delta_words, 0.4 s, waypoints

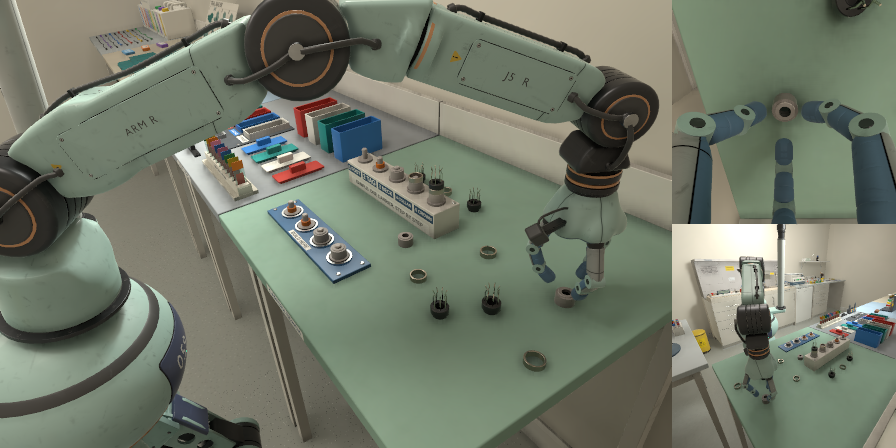R 283 452 501, 0 100 1, 0 -1 100, 37, tips 0 -26 146, 23 13 146, -23 13 146. Base. Camera 497, -6 54 84, 99 11 0

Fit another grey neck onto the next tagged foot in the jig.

R down 28 tipaway 0 open 1t500500500i501500500m500500500
